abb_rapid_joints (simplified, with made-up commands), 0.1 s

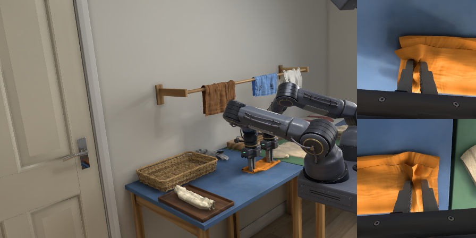R joints -46 83 -68 92 66 55 -35, 505 -141 15, 0 -1 -100, 0 -100 1, 15. L joints 7 72 41 85 -72 64 64, 505 22 15, 0 0 -100, 0 -100 0, 10. Torso joints 524. Base. Camera -456 1273 631, 76 -62 -20, -64 -76 -9
T_ROB_R: MoveAbsJ [-45.7,82.7,-68.4,92.4,65.5,55.1,-35.4], v10, fine, tool0;
T_ROB_R: g_MoveTo 15.1;
T_ROB_L: MoveAbsJ [7.1,72.4,40.9,84.8,-71.9,63.7,64.2], v10, fine, tool0;
T_ROB_L: g_MoveTo 10.3;
Set_torso [523.6];
Set_base [0.0,0.0,0.0];

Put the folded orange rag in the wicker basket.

T_ROB_R: MoveAbsJ [-45.3,82.6,-68.1,92.4,65.7,55.1,-35.7], v20, fine, tool0;
T_ROB_R: g_MoveTo 12.1;
T_ROB_L: MoveAbsJ [7.2,72.5,40.8,84.8,-71.9,63.5,64.1], v20, fine, tool0;
T_ROB_L: g_MoveTo 7.3;
Set_base [0.0,0.1,0.0];
